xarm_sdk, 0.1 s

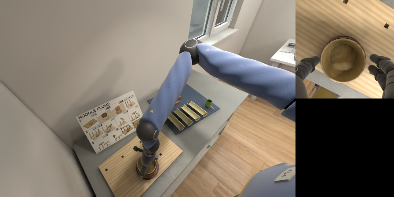R 546 133 868, 13 6 -99, 47 -88 0, 124, tips 0 -74 177, 15 72 178, -15 73 178. Base. Camera 279 275 1678, 59 -41 -69, -62 -78 -7
arm.set_servo_cartesian([546.3, 133.1, 868.0, 179.7, -8.1, 28.2])
arm.set_gripper_position(695)
arm.move_thumb(0.0, -74.2, 176.6)
arm.move_index(15.2, 72.2, 178.0)
arm.move_middle(-15.2, 73.3, 177.7)
base.move(0.0, 0.0, 0.0)

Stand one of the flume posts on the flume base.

arm.set_servo_cartesian([543.7, 132.0, 889.0, 179.7, -8.1, 28.2])
arm.set_gripper_position(693)
arm.move_thumb(0.0, -74.6, 176.9)
arm.move_index(15.2, 73.2, 177.8)
arm.move_middle(-15.2, 73.2, 177.7)
